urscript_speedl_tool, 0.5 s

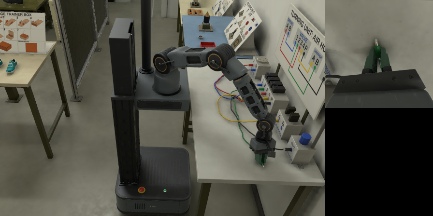R 472 976 841, 5 97 -24, -98 0 -21, 13. Base. Camera 1843, 2 63 77, 100 -3 0

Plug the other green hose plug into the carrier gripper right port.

speedl(in_tool([0.017, -0.005, -0.099, 0.01, 0.00, -0.06]), a=5)
rq_move(255)
set_base([0.000, 0.000, 0.000])
